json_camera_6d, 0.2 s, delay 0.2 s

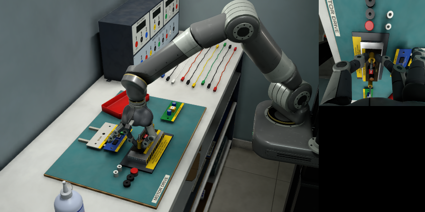R -77 141 1402, 1 83 55, -93 -20 31, 14, tips 0 -20 175, 30 113 167, 0 17 177, -30 114 166. Base. Camera 992, -1 -83 -55
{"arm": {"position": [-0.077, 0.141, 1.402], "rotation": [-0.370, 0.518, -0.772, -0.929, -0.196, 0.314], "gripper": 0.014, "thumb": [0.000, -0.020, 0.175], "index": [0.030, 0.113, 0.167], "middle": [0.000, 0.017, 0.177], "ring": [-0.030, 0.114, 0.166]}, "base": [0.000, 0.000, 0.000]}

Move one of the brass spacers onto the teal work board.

{"arm": {"position": [-0.077, 0.102, 1.377], "rotation": [-0.370, 0.517, -0.772, -0.929, -0.197, 0.313], "gripper": 0.001, "thumb": [0.000, -0.014, 0.173], "index": [0.030, 0.099, 0.174], "middle": [0.000, 0.007, 0.174], "ring": [-0.030, 0.101, 0.174]}, "base": [0.000, 0.000, 0.000]}
